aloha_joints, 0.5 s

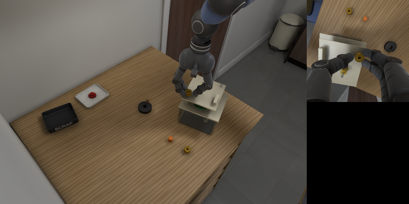R joints 128 32 -114 120 -71 26 154, 640 -116 175, 1 1 -100, 93 37 1, 19, tips 0 -22 176, 15 20 179, -15 20 178. Torso joints 591. Base. Camera 386 428 754, 41 -53 -74, -77 -63 3
[2.242, 0.563, -1.996, 2.102, -1.244, 0.447, 2.691, 0.13, 0.000, -0.022, 0.176, 0.015, 0.020, 0.179, -0.015, 0.020, 0.178, 0.591, 0.000, 0.000, 0.000]

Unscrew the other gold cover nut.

[2.272, 0.554, -2.041, 2.100, -1.203, 0.465, 2.144, 0.01, 0.000, -0.014, 0.175, 0.015, 0.014, 0.177, -0.015, 0.015, 0.177, 0.591, 0.000, 0.000, 0.000]
